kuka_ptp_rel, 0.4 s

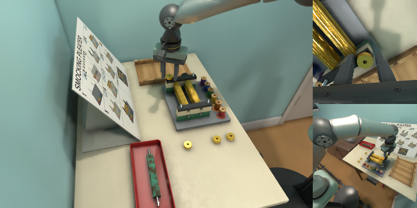R joints 43 47 17 69 -14 66 -86, 572 -358 101, 0 0 -100, 87 -50 0, 35. Torso joints 458. Camera 761 275 612, -15 -69 -71, -98 22 -1

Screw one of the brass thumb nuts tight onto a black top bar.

PTP_REL {A1 5.01, A2 1.61, A3 9.56, A4 -0.03, A5 -7.91, A6 1.35, A7 -42.61}
GRIP(0.1)
